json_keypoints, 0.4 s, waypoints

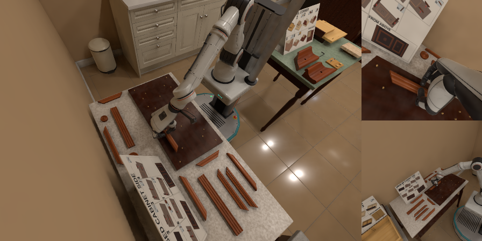R 663 122 46, -12 3 -99, 96 -24 -13, 0, tips 24 51 155, 26 80 157, 9 64 89, -14 60 80, -31 60 73. Base. Camera 907 449 873, -38 -35 -86, -76 64 7
{"arm": {"points": [678.1, 118.3, 164.7, 653.8, 124.2, 47.0, 673.1, 119.5, 44.4], "thumb": [24.4, 51.4, 154.5], "index": [26.4, 79.8, 156.7], "middle": [9.2, 64.1, 88.8], "ring": [-14.4, 60.2, 79.5], "little": [-31.2, 59.6, 72.6]}, "base": [0.0, 0.0, 0.000]}

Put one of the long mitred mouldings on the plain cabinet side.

{"arm": {"points": [675.6, 118.7, 159.6, 651.3, 124.5, 41.8, 670.6, 119.8, 39.3], "thumb": [26.1, 59.6, 150.3], "index": [27.9, 70.9, 151.8], "middle": [9.3, 64.1, 88.7], "ring": [-14.7, 60.7, 79.0], "little": [-30.7, 59.5, 72.6]}}
